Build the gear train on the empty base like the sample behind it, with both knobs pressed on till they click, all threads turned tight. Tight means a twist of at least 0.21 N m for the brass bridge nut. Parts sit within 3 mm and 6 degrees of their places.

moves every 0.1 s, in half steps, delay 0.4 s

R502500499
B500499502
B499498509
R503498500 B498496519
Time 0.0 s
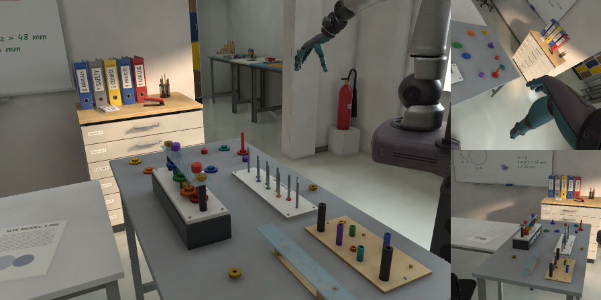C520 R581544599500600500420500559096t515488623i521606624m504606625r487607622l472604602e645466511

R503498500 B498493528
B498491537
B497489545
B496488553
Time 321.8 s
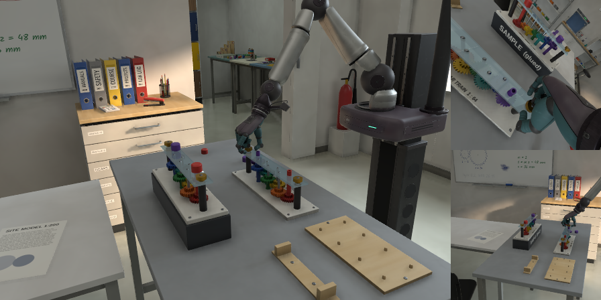C520 R518610550500600501422501438023t516521606i517573607m507544574r490540566l479539560e582489601

R503498500500468500500t501504499i501495499m500500499r500500499l500500499
Rt501499501i500501501m500500501r500501500l501500500
hold
Rt500501501i500497501r500500501l500500501
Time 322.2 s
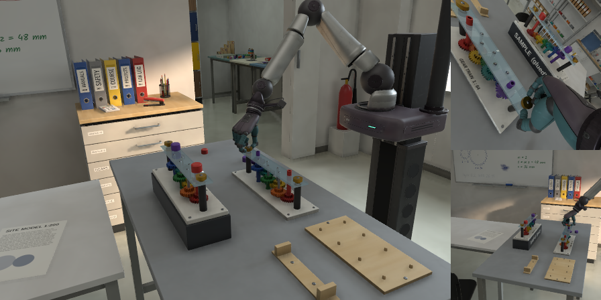C520 R517610551500600501442501419018t516524606i517570607m506544574r490540566l479539559e581494609

Rt500508500
Rt500505500i500495500m500500499
Rt501504500i501495500
Rt500501498i501496498r500500499l500500499
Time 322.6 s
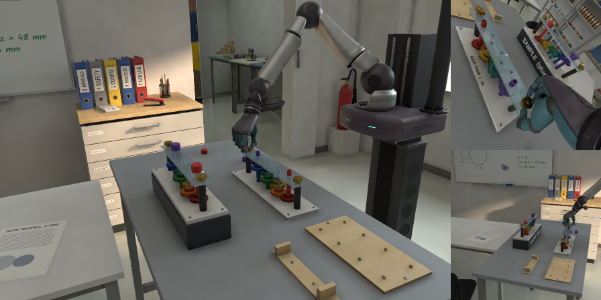C520 R517610551500600501448501415018t517524607i517569608m506544575r490541566l479539559e581495611

Rt501514493i503485492m500500498r500500497l501500498
Rt503525485i505476483m500500497l501500497
Rt504530482i506473480m500500497r500500497
Rt504529483i506474481m500500497r500500497l501500497
Rt504530483i506472481m500500497r500500497
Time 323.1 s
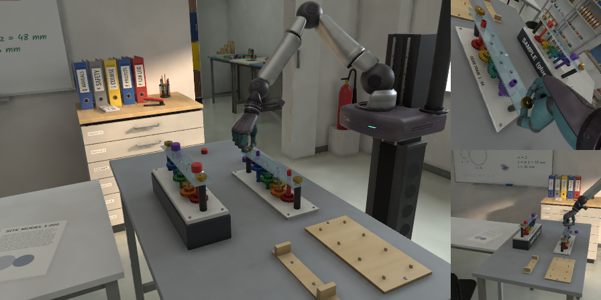C520 R517610551500600501447501415011t517528606i518564608m506544574r490540565l478539559e581495611

Rm500500497r500500497l501500498
Rt504529482i506472481m500500497r500500497l500500498
Rt504528482i506473481m500500497l500500498
Rt504527483i506473482m500500497r500501497l500500498
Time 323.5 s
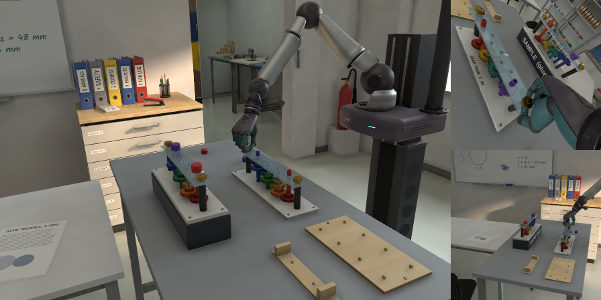C520 R517610552500600501447501415008t518530606i518564607m506544570r490540562l479539556e581496611

Rt503526484i505474483m500500497l500501498
R502498499t503525485i505474484
Ri505475484m500501498r499501499
R502498499500512500500t503524486i505475485l500501499
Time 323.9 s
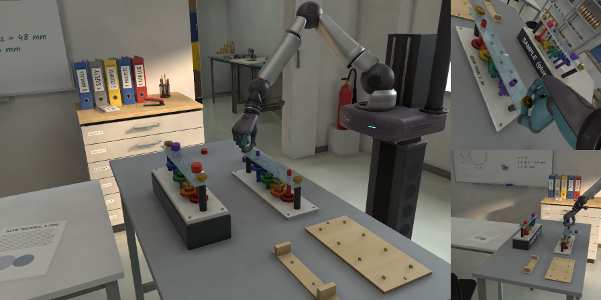C520 R517610552500600501447501415008t518531606i518564607m506544566r491540559l479539553e581496611

R502498499500526500500i505476485r499501499
R502498499500536500500r500501499l500501499
R502498499500540500500t503523487i505477486r500502499
R500498500500542500500
